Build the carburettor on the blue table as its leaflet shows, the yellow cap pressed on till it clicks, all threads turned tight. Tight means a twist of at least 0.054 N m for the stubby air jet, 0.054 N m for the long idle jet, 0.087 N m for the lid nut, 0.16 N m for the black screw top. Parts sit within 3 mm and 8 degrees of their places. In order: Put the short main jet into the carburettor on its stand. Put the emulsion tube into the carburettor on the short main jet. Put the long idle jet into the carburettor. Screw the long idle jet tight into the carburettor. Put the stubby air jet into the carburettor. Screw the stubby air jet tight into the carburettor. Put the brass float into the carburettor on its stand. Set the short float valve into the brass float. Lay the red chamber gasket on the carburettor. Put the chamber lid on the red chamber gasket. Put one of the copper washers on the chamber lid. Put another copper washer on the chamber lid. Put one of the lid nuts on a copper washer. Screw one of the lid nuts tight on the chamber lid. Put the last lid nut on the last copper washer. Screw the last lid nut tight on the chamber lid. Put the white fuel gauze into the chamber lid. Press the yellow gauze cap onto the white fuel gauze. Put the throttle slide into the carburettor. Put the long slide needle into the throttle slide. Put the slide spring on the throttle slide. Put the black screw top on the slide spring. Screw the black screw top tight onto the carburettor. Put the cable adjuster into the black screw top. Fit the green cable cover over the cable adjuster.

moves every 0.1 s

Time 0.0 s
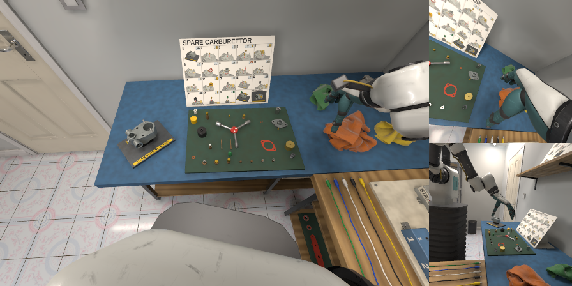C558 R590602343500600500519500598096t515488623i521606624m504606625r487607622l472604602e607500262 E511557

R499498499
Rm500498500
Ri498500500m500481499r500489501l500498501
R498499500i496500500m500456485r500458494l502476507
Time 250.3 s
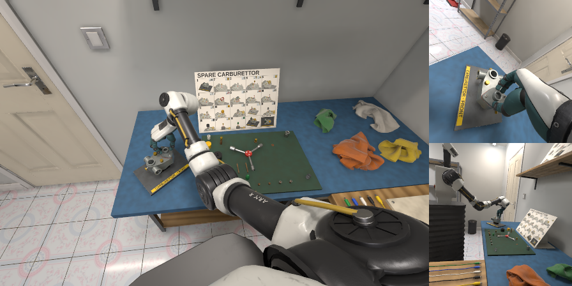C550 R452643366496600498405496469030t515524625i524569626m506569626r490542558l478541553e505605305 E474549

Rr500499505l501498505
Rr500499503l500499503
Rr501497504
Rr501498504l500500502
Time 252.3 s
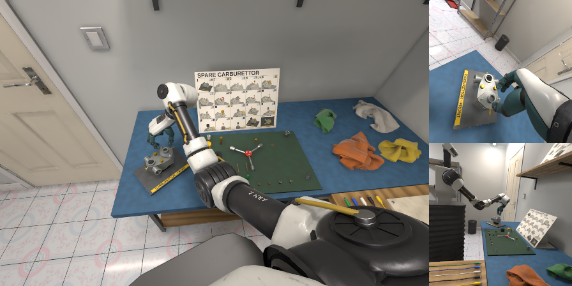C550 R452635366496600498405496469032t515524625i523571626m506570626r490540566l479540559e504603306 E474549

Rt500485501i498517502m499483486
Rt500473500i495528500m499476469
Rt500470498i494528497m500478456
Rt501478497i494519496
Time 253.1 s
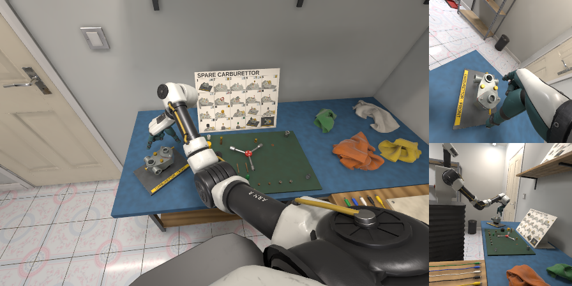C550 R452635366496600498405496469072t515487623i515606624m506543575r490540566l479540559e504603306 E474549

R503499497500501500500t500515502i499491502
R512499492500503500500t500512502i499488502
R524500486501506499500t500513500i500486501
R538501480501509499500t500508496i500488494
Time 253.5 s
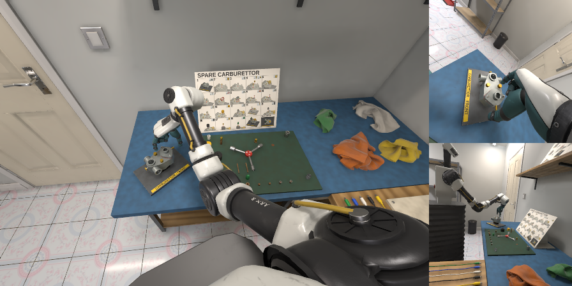C550 R459635362497600499403497475051t515502624i515592625m506544574r490540566l479540559e507608302 E474549

R548503475500511499500t500510490i500489489
R554503473500512499500t501512483i501488483
R555505472500513498500t501509486i502490488
R555509473500513498500t501511491i502490493
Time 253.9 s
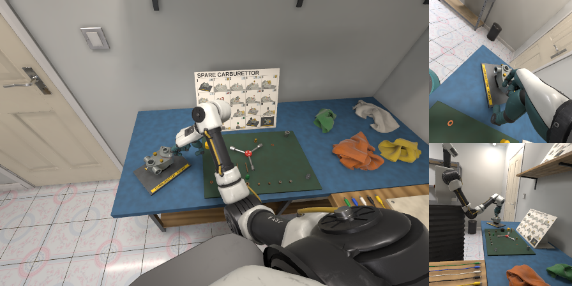C550 R480637352498600500400498492029t516515608i516576609m506544574r490540566l479540559e523622291 E474549

R551517474499512499500t501511497i501490499
R544529477499510499500t501510499i501489500
R534539481500508499500t501509500i500495500
R521544488500505499500t501506500i501495500
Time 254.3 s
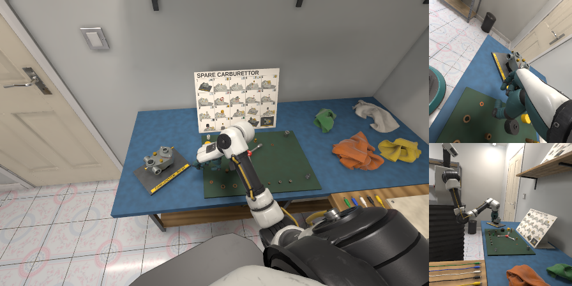C550 R497650344499600500400499505012t517527607i517566608m506544574r490540566l479540559e547629279 E474549

R511540494t500502500i500499499
R504528498500501499500t499495499i501495499m500500499r500500499l500500499
R501517499t500500499i500499500m501500500l500499500
R499512499t500499499i500498499m500500499
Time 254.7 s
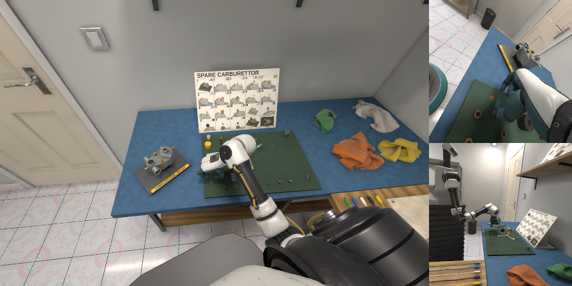C550 R499661343500600500400500507011t517527606i518563608m507543574r490540566l478539559e551630273 E474549

R499511499t500501500i499501500m500500501
Ri500499500
Rt500503499i500497499m500500498r500500498l501501499
Rt500501500i500500501m499500500r500500501l501500500
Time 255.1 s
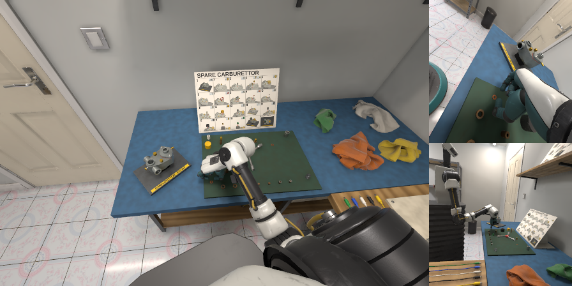C550 R499664343500600500400500507008t517529606i518562607m506543573r490540565l479539559e550630272 E474549

Rt500503499i500499499m500500499r501500500
Rt500501501i499502501m500500501r500500501l500500501
Ri500501500
Rm500500501
Ri500501500
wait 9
R499500500
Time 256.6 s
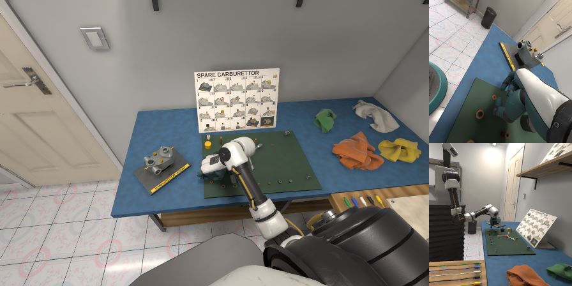C550 R499664343500600500400500507008t517530607i518564608m506543574r490540566l479539560e550631272 E474549

hold
hold
hold
R499504499
R499510499
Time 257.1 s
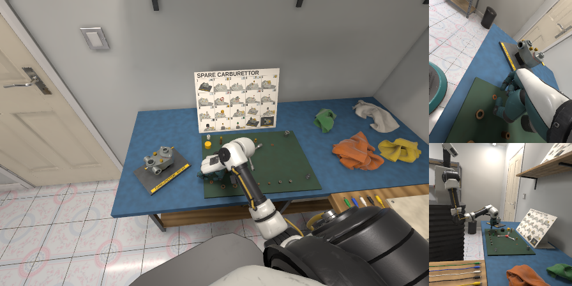C550 R499665343500600500400500507008t517530607i518564608m506543574r490540566l479539560e550631272 E474549

R499513499
R499510499
R500508500
R500506500
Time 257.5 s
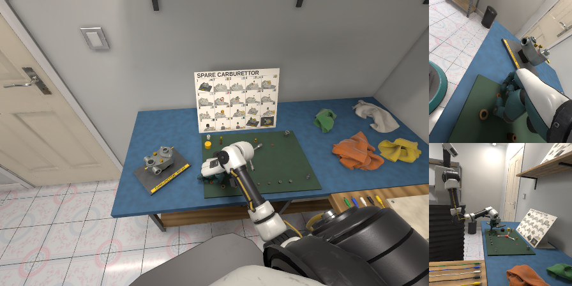C550 R499670343500600500400500507008t517530607i518564608m506543574r490540566l479539560e549631271 E474549

hold
R499500499
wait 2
Rt501502500i500498501
Rt500505500i500496501
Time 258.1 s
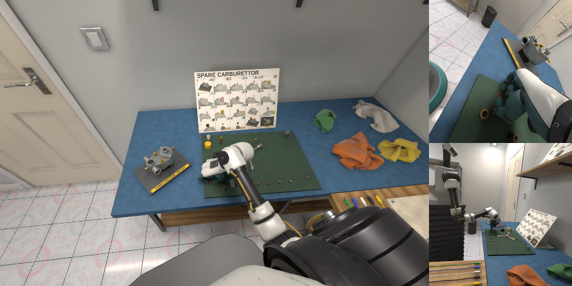C550 R499670343500600500400500507007t517531607i518563608m506543574r490540566l479539560e549631271 E474549

Ri500495500
Ri501495500
Rt500502500i501495500
Ri500495500
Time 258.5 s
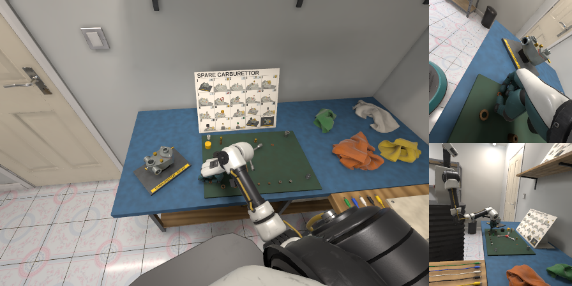C550 R499670343500600500400500507001t517535607i519559608m506543574r490540566l479539560e549631271 E474549

Rt500496500i500495500
Rt500499499i500498499
Rt501502498i501497498m500500497r500500498l500500498
Rt501505498i501497498r500500497l501500497
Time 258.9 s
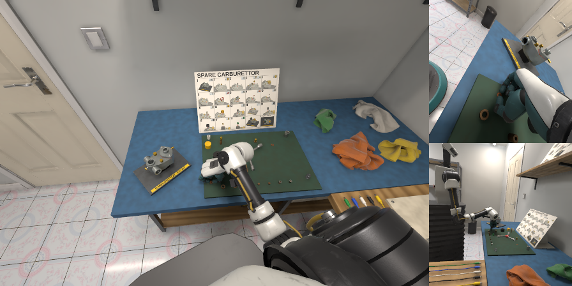C550 R499670343500600500400500507001t517534606i519557607m506543573r490540565l478539559e549631271 E474549

Rm500500497
Rm500500497r500500497l501501497
Rm500500497r500500497
Rm500500497l500500498
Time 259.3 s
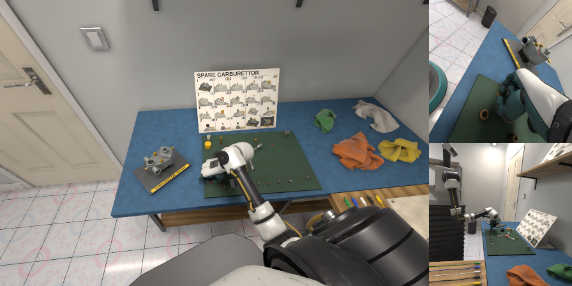C550 R499670343500600500400500507001t518534606i519557608m506543569r490540561l479540555e549631271 E474549

R500498499m500500497r500500497l500500498
R500494499
R500489499i500496498m500500497r500501498l500501498
R499485500
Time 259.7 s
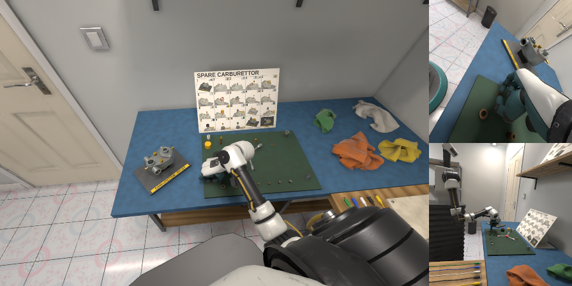C550 R499668343500600500400500507001t518534606i518557608m506543566r490541559l478540553e549631271 E474549

R497479500m500501498r500501499l500501499
R494465502500499500500t500502499i501497499m500501500r500501499
R489454505500498500500m500500502r500501501l500500501
R479448511500496500500
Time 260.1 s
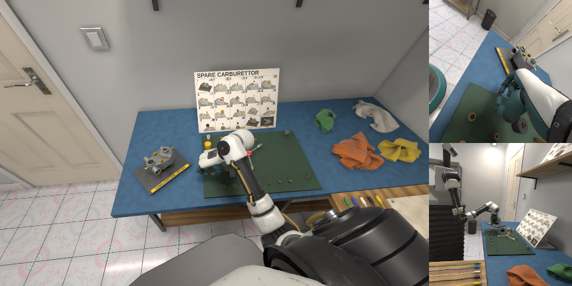C550 R496653345500600500400500505001t518534606i519557608m506544566r490542559l478541553e548630275 E474549

R467451516500494500500m500500502r500500502l501499502
R457463522500492500500
R449475526499491500500
R445486528499490500500
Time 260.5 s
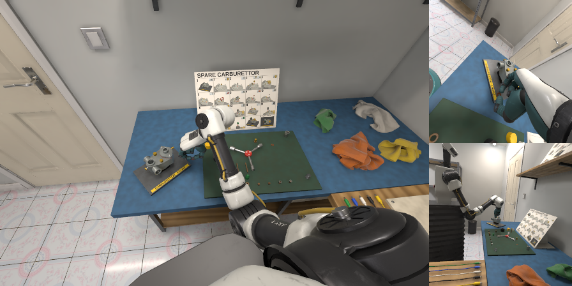C550 R478640354500600499400500494001t518534606i519557608m506544567r490541560l479540554e527624289 E474549

R444492528500489500500
R444496529501489500500t500503499i500497498
R445498528501490500500t500504499i500496498
R451499524501491500500m500500499r500500499l500501499
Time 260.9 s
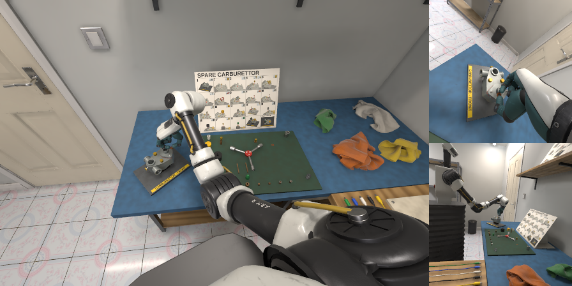C550 R456639366500600499402500479001t517534607i518557608m506544567r490542560l479540554e507610301 E474549

R458499521502493500500t500505498r500501498
R472503514502495501500m500500498l500501498
R485508508
R495512502i501495498r499500499
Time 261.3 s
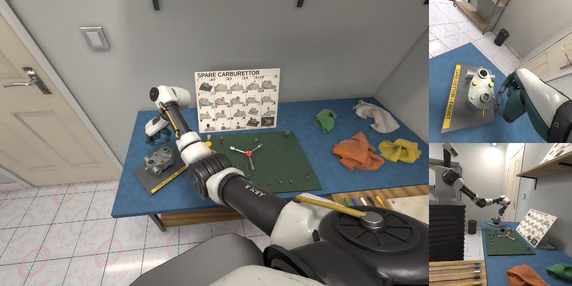C550 R446641371500600499404500472001t517534607i518557608m506544565r490542558l479541553e500597309 E474549

R498510500501500500500t501504498i501496498
R500507499t501503498i501497498m500500501l500500501
Rr500500501l500499501
Rm500500502r500499502l501499502
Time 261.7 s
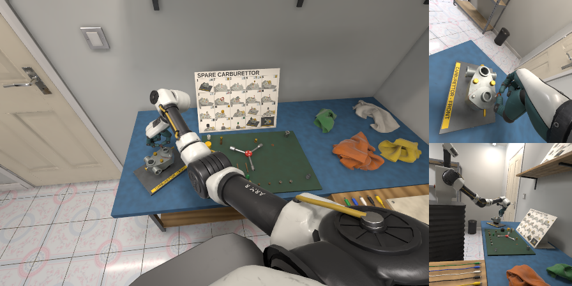C550 R446644371500600500404500472001t518534607i519557608m506544566r490542559l478541553e500597309 E474549

Rt500503499m500500502
hold
hold
hold
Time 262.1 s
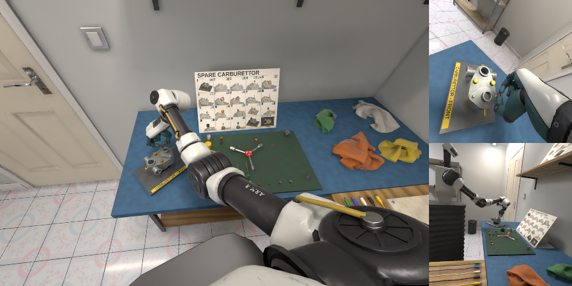C550 R446644371500600500404500472001t517534607i519557608m506544568r490541560l479540554e500597309 E474549

hold
hold
R500498498
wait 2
R499498498
hold
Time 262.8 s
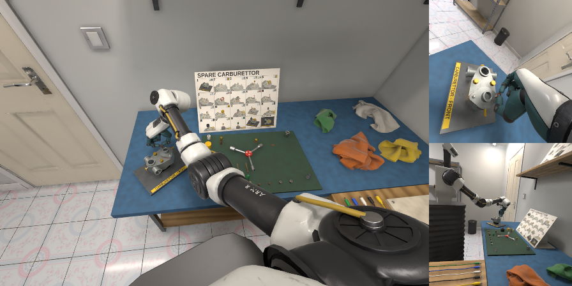C550 R446644371500600500404500472001t517534607i519557608m506544568r490541560l479540554e500597309 E474549

hold
R500500499500500499500
R500502499499500498500
R500502499
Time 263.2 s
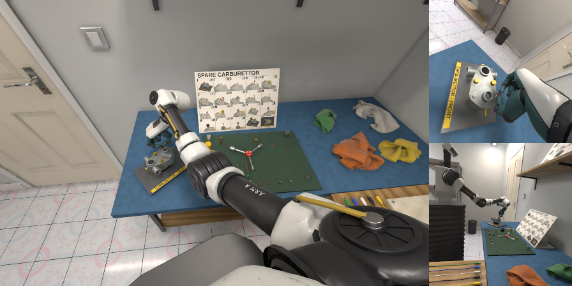C550 R446645371502600499404501472001t517534607i519557608m506544568r490541560l479540554e500597309 E474549

R500502499
R500501499
R500501498
hold
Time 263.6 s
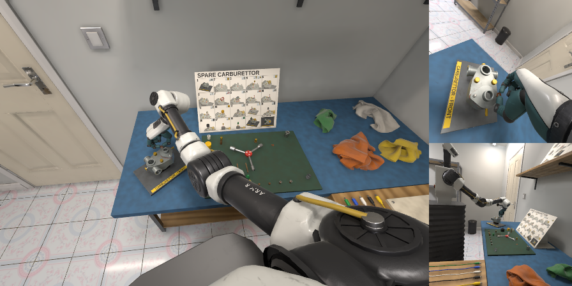C550 R446646371502600499404501472001t517534607i519557608m506544568r490541560l479540554e500596310 E474549

hold
hold
hold
hold
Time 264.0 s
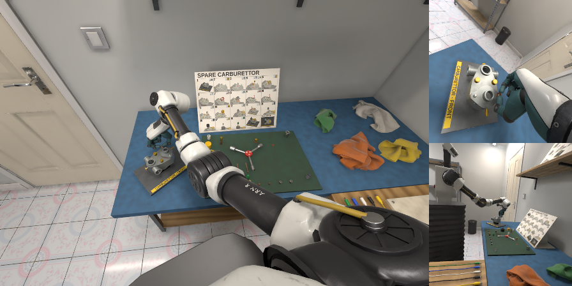C550 R446646371502600499404501472001t517534607i519556608m506544568r490541560l479540554e500596309 E474549

hold
hold
R499501499
R499503499
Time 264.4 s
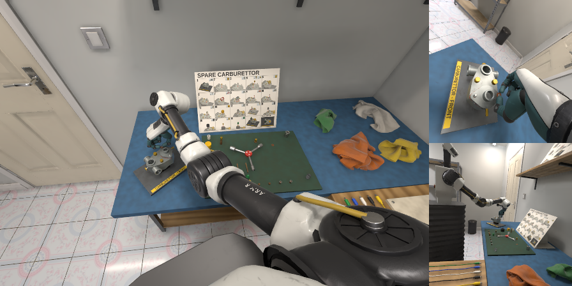C550 R446647371502600499404502472001t517534607i519556608m506544568r490541560l479540554e500596310 E474549

hold
Ri500498500
R500498499t500501500i500499500
Rt500499500i500501500
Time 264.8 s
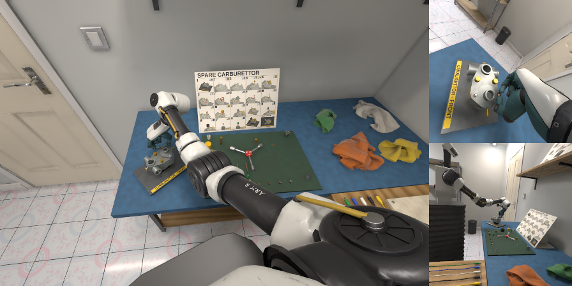C550 R446647371502600499404501472001t517534607i519556608m506544568r490541560l479540554e500596310 E474549

Rt500496500i500503499
hold
Rt500499500i499504500m500500503r500500502l500500502
Rm500500504r500499503l500499503
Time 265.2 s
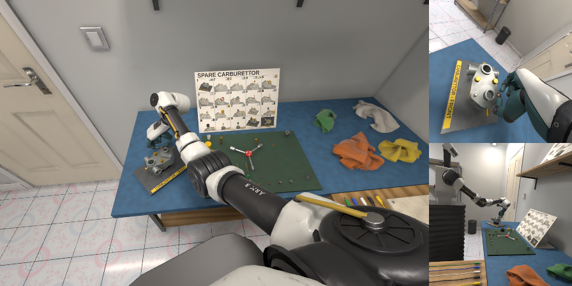C550 R446647371502600499404501472006t517531607i518560608m506544569r490541561l479540555e500596310 E474549

Rm500500505r500498503l500499504
Rm500500502r500499503
Rm500500502
Rm500500502r500500502l501500501
Rr500500502
R499496498
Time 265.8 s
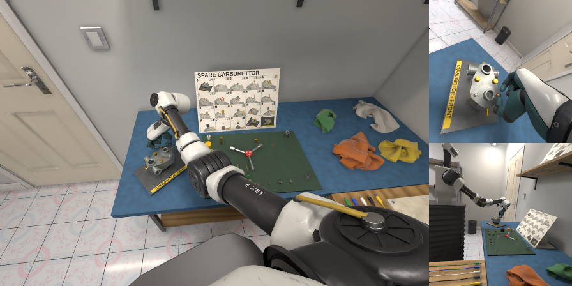C550 R446647371502600499404501472006t517532607i518561608m507544574r490540565l479539559e500596310 E474549

R499492498
R501485499
R505479500500501500500
R518478502500504500500t500499499i499502500
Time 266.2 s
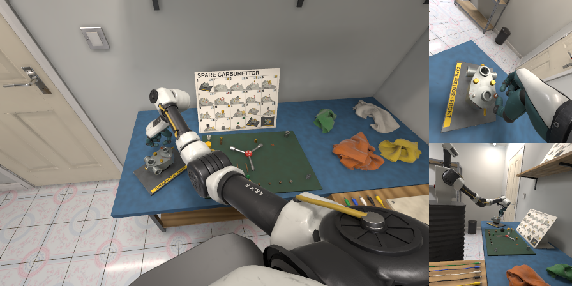C550 R447642372502600499404501473006t517532607i518561608m507544574r490540566l479539559e500596310 E474549

R537483505500509500500
R554490508500512500500i500502500
R561495510500514500500
R563498510500515500500
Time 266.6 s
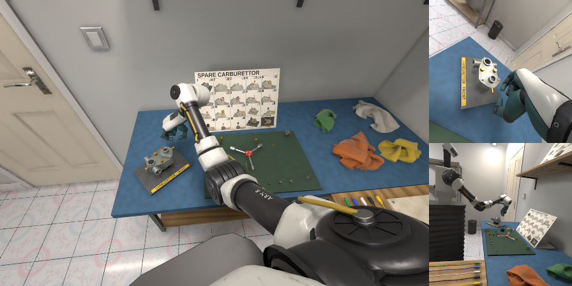C550 R466638375501600500401501488007t517531606i518564608m507544574r490540566l479539559e513606308 E474549

R563499510500515500500
R563499510500514500500
R563499510500514500500
R563499510500515500500
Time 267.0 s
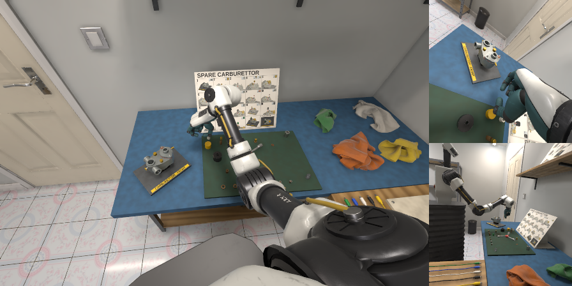C550 R492638380501600500400501509008t517531606i518564608m507544574r490540566l479539559e535613308 E474549

R563499510499515500500
R564498510500515500500
R563498510500514500500
R562499509500514500500
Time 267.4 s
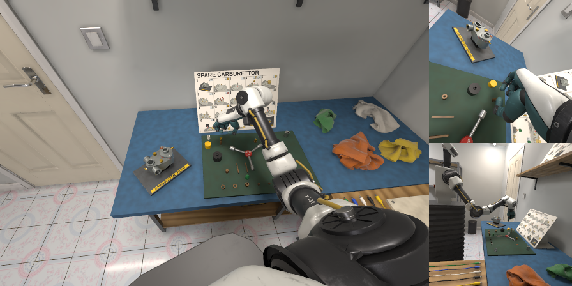C550 R517638384501600499404501529008t517531606i518564608m507544574r490540566l479539559e560612307 E474549

R562499510500515500500
R564499510501515500500
R563498510501515500500
R563500510500515500500
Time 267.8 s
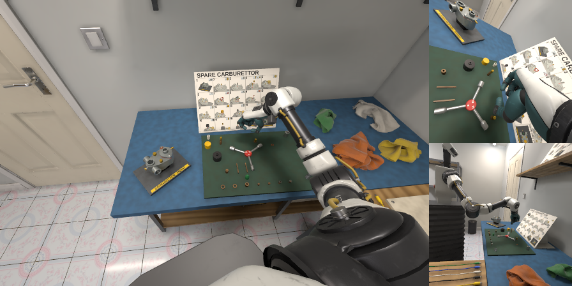C550 R543638389500600500413500548008t517531606i518564608m507544574r490540566l479539559e582603303 E474549

R563502510500515500500
R559511509500514500500
R553524508501513500500
R541537506501510500500
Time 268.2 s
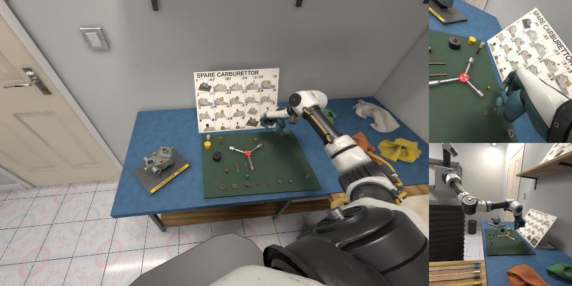C550 R567643393500600499424500565008t517531606i518564608m507544574r490540566l479539559e593594300 E474549

R526545504501506500500
R512541501500503499500
R503529500500501499500
R499516500
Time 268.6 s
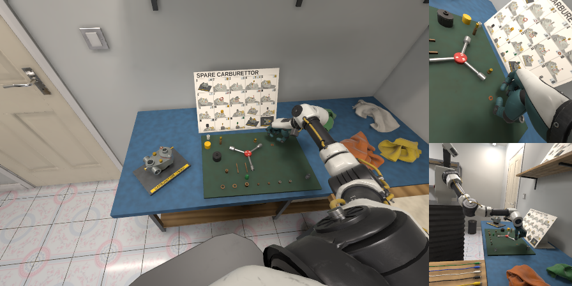C550 R575659395499600499428500569008t517531606i518564608m507544574r490540566l479539559e588599301 E474549

R499512499
R499509498
hold
hold
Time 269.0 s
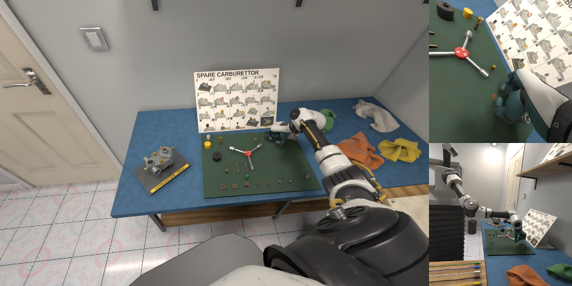C550 R575664395500600500428500569008t517531606i518564608m507544574r490540566l479539559e586601302 E474549

hold
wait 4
R499504499
R498510499
R497512499
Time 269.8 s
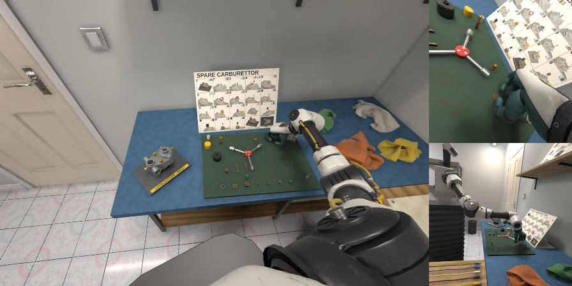C550 R574666395500600500428500569008t517531606i518564608m507544574r490540566l479539559e584601302 E474549

R498509499
R499507498
R500505498
R500502499
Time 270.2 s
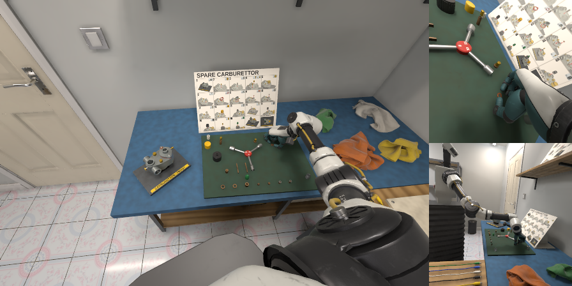C550 R574670395500600500428500569008t517531606i518564607m507544574r490540566l479539559e582602303 E474549

R499500499
hold
hold
Rt500505501i500496501
hold
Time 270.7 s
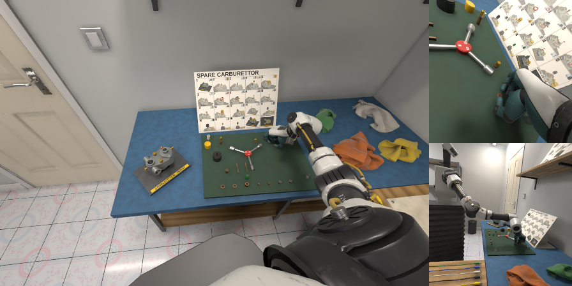C550 R574670395500600500428500569005t517533606i518562608m507544574r490540566l479539559e582603303 E474549

Rt500504500
Rt500502500i500495500
hold
Rt500497500i500495500
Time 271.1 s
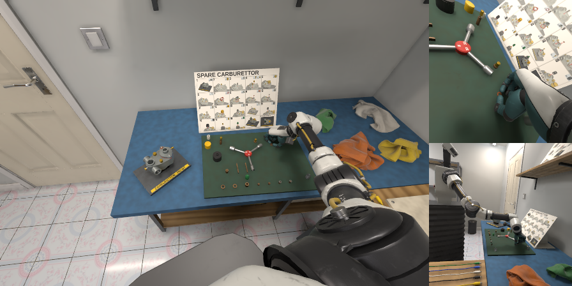C550 R574670395500600500428499569000t517536607i518558608m507544574r490540566l479539559e582602303 E474549

Rt500496500i500495500
hold
Ri500495500
Ri501495500
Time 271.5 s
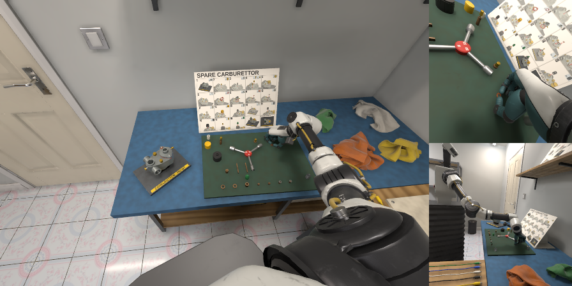C550 R574670395500600500428499569002t517532607i519555608m507544574r490540566l479539559e582602304 E474549

Rt500502499i500498499
Rt501505498i501497498m500500497r500500497l500500498
hold
Rm500500497r500500497l501500497
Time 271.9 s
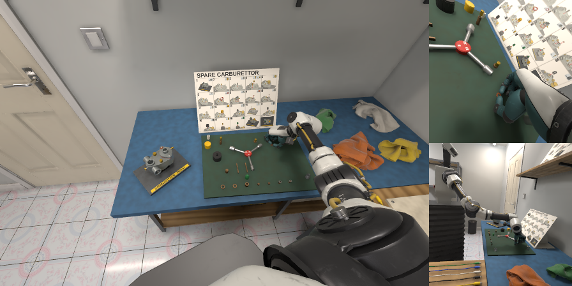C550 R574670395500600500428499569001t518534607i519556608m507544572r490540564l479539558e582602304 E474549

Rm500500497r500500497
Rm500500497r500500497l501501498
Rm500500497r500500497l500500498
R500500497
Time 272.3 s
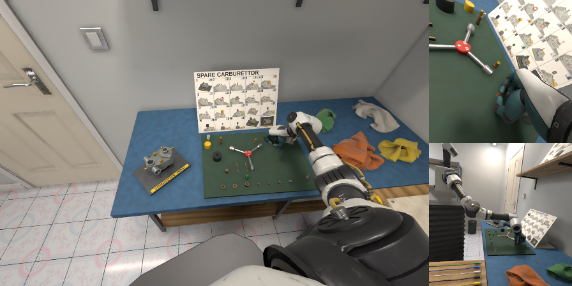C550 R574670395500600500428500569001t518534607i519556608m507544568r490540561l479540555e582602304 E474549

R500496497t500503498m500500497r500501498l500500498
R499490497
R499483498
R498476498i501495497m500501498r500501499l500501499
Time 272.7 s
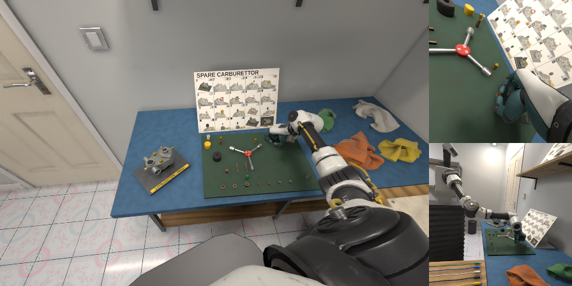C550 R574666395500600500428500569001t518534606i519556608m507544566r490540559l479540553e584602302 E474549

R494462498500498500500
R487449495500496500500
R473444491500492500500r500501499l500501499
R460451487500489500500
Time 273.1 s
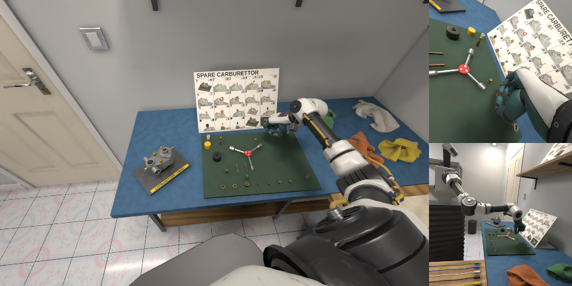C550 R567647393500600500423500563001t518534606i519556608m507545564r490541558l478541552e592596299 E474549

R448463485500485500500
R439477483499482501500
R435489482499481501500
R434495481500481500500
